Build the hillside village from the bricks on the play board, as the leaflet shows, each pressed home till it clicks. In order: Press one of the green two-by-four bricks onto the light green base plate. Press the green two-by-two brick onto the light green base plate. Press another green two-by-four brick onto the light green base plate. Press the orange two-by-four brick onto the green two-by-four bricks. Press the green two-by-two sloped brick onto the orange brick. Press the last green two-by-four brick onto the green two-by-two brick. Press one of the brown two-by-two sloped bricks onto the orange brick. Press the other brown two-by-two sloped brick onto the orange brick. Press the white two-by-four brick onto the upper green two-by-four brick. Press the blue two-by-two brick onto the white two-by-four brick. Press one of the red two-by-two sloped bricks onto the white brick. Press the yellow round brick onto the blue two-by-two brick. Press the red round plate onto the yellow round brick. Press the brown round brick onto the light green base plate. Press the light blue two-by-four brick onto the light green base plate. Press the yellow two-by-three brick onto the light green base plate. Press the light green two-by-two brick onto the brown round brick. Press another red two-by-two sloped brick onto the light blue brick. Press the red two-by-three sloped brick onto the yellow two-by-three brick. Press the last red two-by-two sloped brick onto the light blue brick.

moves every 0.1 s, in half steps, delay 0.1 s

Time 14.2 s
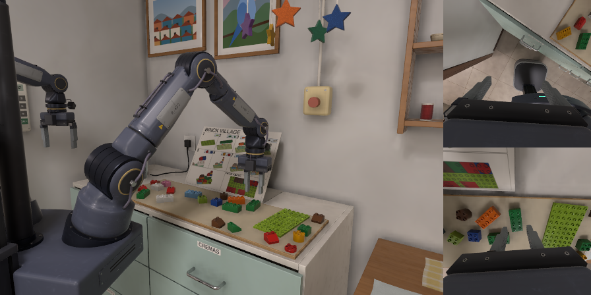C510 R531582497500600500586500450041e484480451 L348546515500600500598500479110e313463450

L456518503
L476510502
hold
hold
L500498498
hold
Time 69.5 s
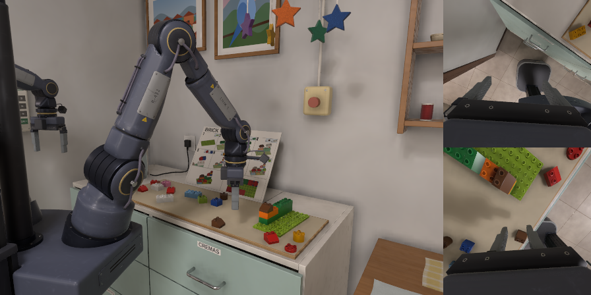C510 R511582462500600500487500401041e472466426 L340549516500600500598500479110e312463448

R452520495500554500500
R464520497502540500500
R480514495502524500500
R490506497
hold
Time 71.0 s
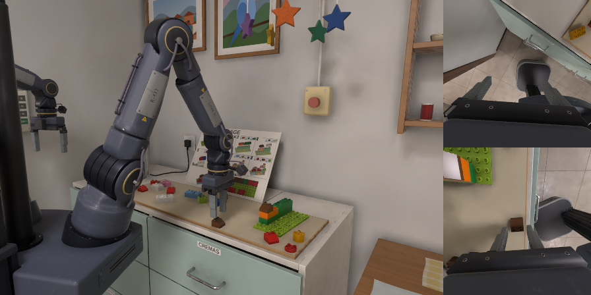C510 R499588461500600500446500416041e470465426 L340549516500600500598500479110e312463448

R500538498
R500528500
R498516498
hold
hold
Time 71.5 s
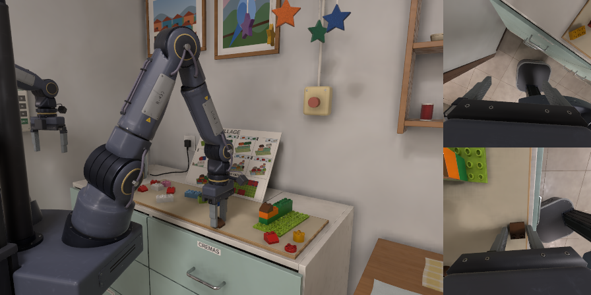C510 R499596461500600499446499416041e474468434 L340549516500600500598500479110e312463448

hold
R500498498500500500460
hold
hold
hold
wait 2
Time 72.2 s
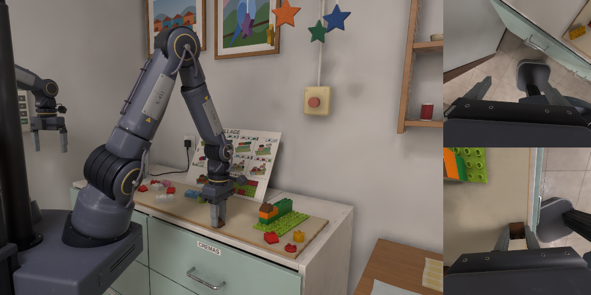C510 R499596461500600499446499416031e474468434 L340549516500600500598500479110e312463448

R506486500502494500500
R516466503502484500500
R534452506500466500500
R553452510500448500500
R565456513500438500500
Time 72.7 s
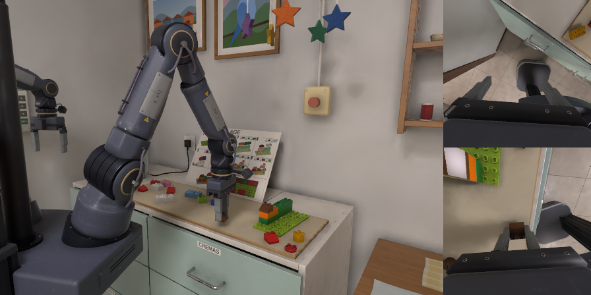C510 R503590462500600500458500409031e473467429 L340549516500600500598500479110e312463448

R569458513500434500500
R569462513500434500500
R569462513500432500500
R571466515500432498500
R571474513500432498500
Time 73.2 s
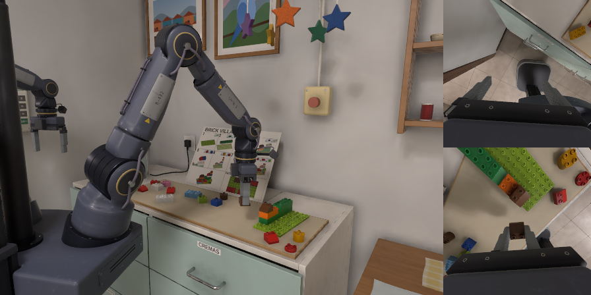C510 R522579466499600500517500401031e476468429 L340549516500600500598500479110e312463448

R567486513500434500500
R561498512500440500500
R551506508502448500500
R536512505502464500500
R520510503500478498500
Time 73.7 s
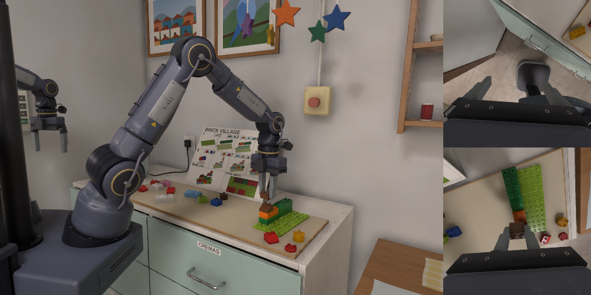C510 R539576469499600500568500427031e484474434 L340549516500600500598500479110e312463448

R508504501
hold
hold
hold
hold
R500512500
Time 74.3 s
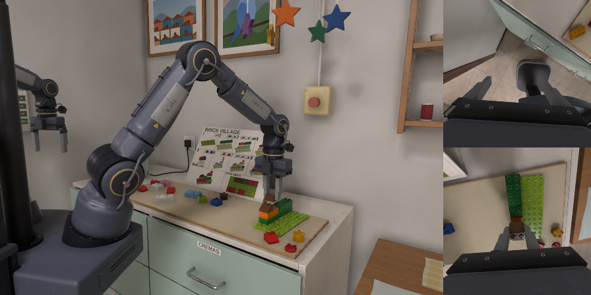C510 R542578470500600500575500434031e486476436 L340549516500600500598500479110e312463448

R500526500
R498526500
R496516496
R496510496
R498508498
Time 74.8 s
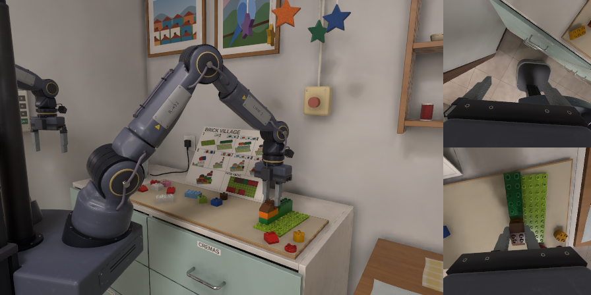C510 R542583470500600500575500434031e488478437 L340549516500600500598500479110e312463448

hold
hold
hold
R500514498
R500526498
R500524498
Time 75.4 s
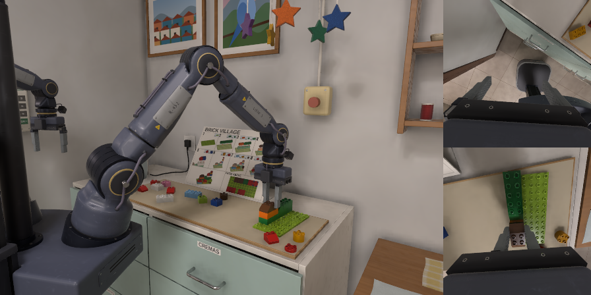C510 R542585470500600500575500434031e489478438 L340549516500600500598500479110e312463448

hold
R500512498
R500504498
R498502498
hold
hold
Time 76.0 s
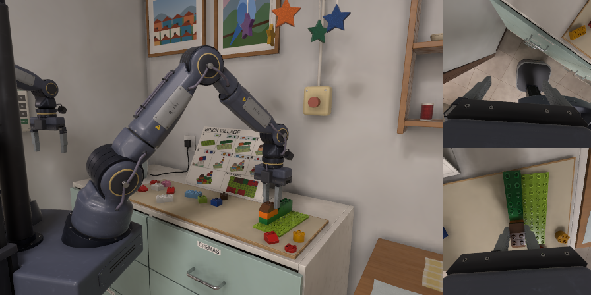C510 R542585470500600500575500434031e489479438 L340549516500600500598500479110e312463448

R500502498500500500510
hold
hold
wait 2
R498498498
R498492498
